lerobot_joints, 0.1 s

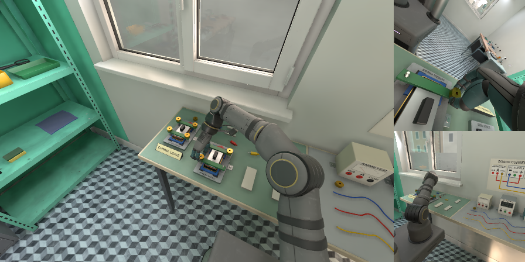R joints -17 50 40 62 5 89 -111, 360 347 58, 0 0 -100, -94 35 0, 18, tips 13 23 104, 18 54 106, 3 53 105. Torso joints 440. Base. Head 26 45. Camera 12 195 592, 63 31 -71, 44 -90 0
{"j1.pos": -17.2, "j2.pos": 50.4, "j3.pos": 39.8, "j4.pos": 61.8, "j5.pos": 4.9, "j6.pos": 89.4, "j7.pos": -111.2, "grip.pos": 23, "thumb_x.pos": 13.2, "thumb_y.pos": 22.8, "thumb_z.pos": 104.2, "index_x.pos": 17.8, "index_y.pos": 54.3, "index_z.pos": 105.8, "middle_x.pos": 3.0, "middle_y.pos": 53.3, "middle_z.pos": 104.8, "t1.pos": 440.1, "forward.pos": 0.0, "left.pos": 0.0, "turn_left.pos": 0.0, "pan.pos": 26.3, "tilt.pos": 45.5}

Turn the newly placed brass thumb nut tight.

{"j1.pos": -14.5, "j2.pos": 47.1, "j3.pos": 39.6, "j4.pos": 67.3, "j5.pos": 7.8, "j6.pos": 83.3, "j7.pos": -106.5, "grip.pos": 5, "thumb_x.pos": 14.7, "thumb_y.pos": 41.5, "thumb_z.pos": 97.7, "index_x.pos": 16.9, "index_y.pos": 40.1, "index_z.pos": 100.7, "middle_x.pos": 3.4, "middle_y.pos": 48.4, "middle_z.pos": 102.9, "t1.pos": 440.2, "forward.pos": 0.0, "left.pos": 0.0, "turn_left.pos": 0.0, "pan.pos": 26.2, "tilt.pos": 45.5}
